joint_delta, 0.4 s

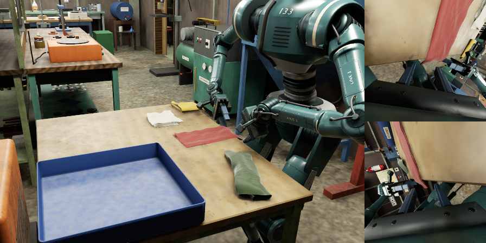R joints -23 67 -42 118 143 -23 -37, 196 -138 7, 20 89 -40, -10 -39 -92, 45. L joints 29 48 -84 128 48 -42 75, 205 9 21, -6 -70 -71, 5 -72 70, 48. Torso joints 435. Base. Camera 873 958 518, -37 -85 -37, -92 40 2

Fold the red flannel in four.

R543479458499456521543500 L485465497467477506503500 B500500500
